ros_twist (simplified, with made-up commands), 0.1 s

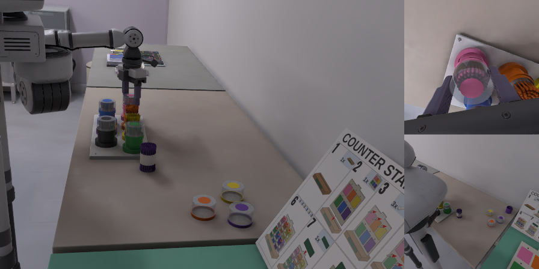R 543 350 85, 0 -1 -100, 38 -93 0, 57. Base. Camera 193 -1109 544, 37 86 -36, 93 -37 8

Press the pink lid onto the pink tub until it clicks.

twist: {linear: {x: -0.003, y: 0.000, z: -0.015}, angular: {x: -0.01, y: 0.02, z: 0.59}}
gripper: {position: 0.049}
cmd_vel: {linear: {x: 0.000, y: 0.000}, angular: {z: 0.00}}
